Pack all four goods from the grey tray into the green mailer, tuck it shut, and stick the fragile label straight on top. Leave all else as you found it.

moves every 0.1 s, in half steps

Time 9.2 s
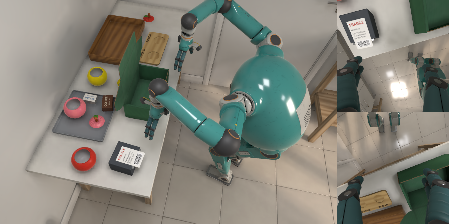C556 R526744497501600500447500415126t500425646i512574647m488574647e573698553 L494738396500600500553500585126t500575645i512426647m488426647e551695350

hold
R515502514
R540504537
R562506559
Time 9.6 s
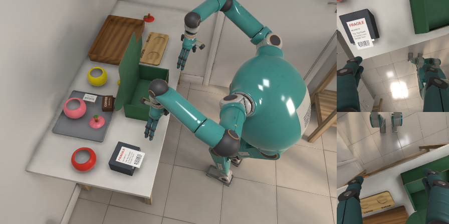C556 R532744503500600500447500415126t500425646i512574647m488574647e576698557 L494739396500600501553500585126t500575645i512426647m488426647e551695350

R575508572e563504580
R581510576e574504581
R583510576e581506576
R583508576
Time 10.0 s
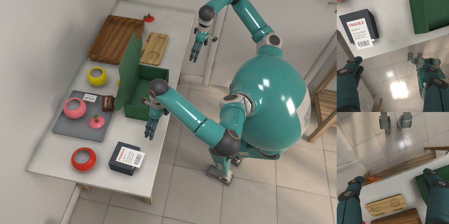C556 R549746519500600500447500415126t500425646i512574647m488574647e592699575 L494739396500600501553499585126t500575645i512426647m488426647e551695350

R583508576
R581508576
R581510578
R583510577e618514543
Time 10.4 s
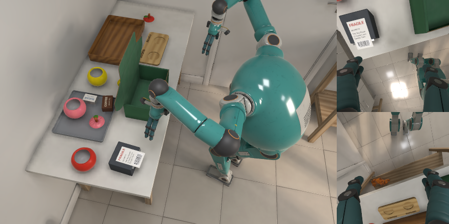C556 R567748535500600500447500415126t500425646i512574647m488574647e614703588 L494738396500600501553499585126t500575645i512426647m488426647e551695350

R583508576e627508531
R583508576
R583510577
R581510578502500499500
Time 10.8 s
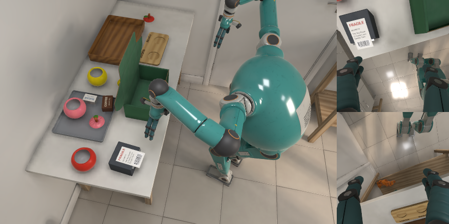C556 R586750551500600499447500415126t500425646i512574647m488574647e642706592 L494739396500600501553499585126t500575645i512426647m488426647e551695350

R581508578
R583508576
R583508576
R577508571
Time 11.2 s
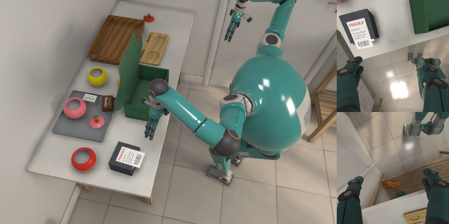C556 R604752567500600500447500415126t500425646i512574647m488574647e671710585 L494738396500600501553499585126t500575645i512426647m488426647e551695350

R568508564e584516455
R546506543
R519502519
hold
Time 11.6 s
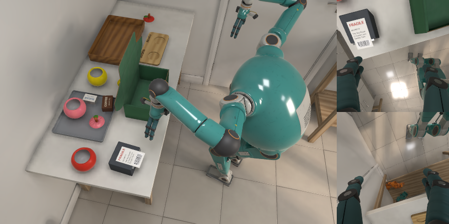C556 R612753574500600500447500415126t500425646i512574647m488574647e684712578 L494738396500600501553500585126t500575645i512426647m488426647e551695350

hold
R500500500
hold
hold
B500502500
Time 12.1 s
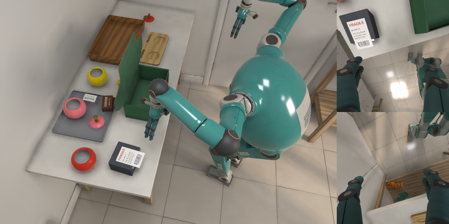C556 R612753574500600500447500415126t500425646i512574647m488574647e684712578 L494738396500600500553500585126t500575645i512426647m488426647e551695350

B501505499
B501508499
B502512498
B502515498
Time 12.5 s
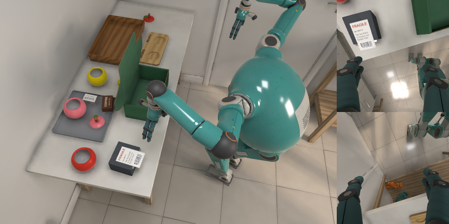C556 R610753571500600500446500416126t500425646i512574647m488574647e682712576 L491738393500600500553500585126t500575645i512426647m488426647e548695348

B503518497
B503521497
B503524496
B503526496
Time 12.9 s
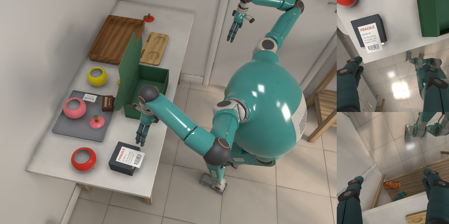C556 R605753564500600500446500416126t500425646i512574647m488574647e677712568 L484738387500600500554500584126t500575645i512426647m488426647e542695342

B504528496
B505530496
B505533495
B505534495
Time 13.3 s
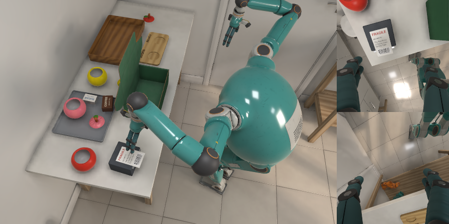C556 R597753554500600500444500417126t500425646i512574647m488574647e670712557 L475738379500600500555500583126t500575645i512426647m488426647e531695333

B505536494
B505537494
B505538494
B506539495
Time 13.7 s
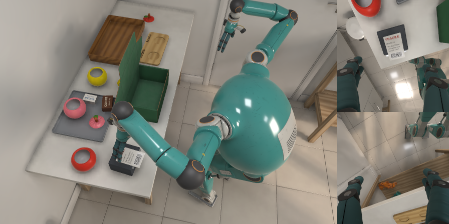C556 R589753542500600500443500418126t500425646i512574647m488574647e662712544 L463738369500600500557500582126t500575645i512426647m488426647e519695322

B506539494
B506539494
B506540494
B505539494
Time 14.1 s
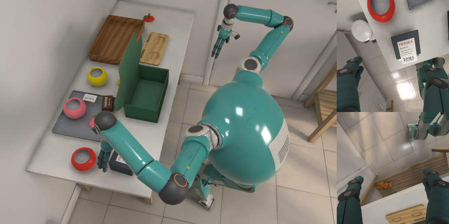C556 R579753530500600500442500419126t500425646i512574647m488574647e652712530 L450738359500600500558500581126t500575645i512426647m488426647e505695311

B505538494
B505537495
B505536495
B505534495
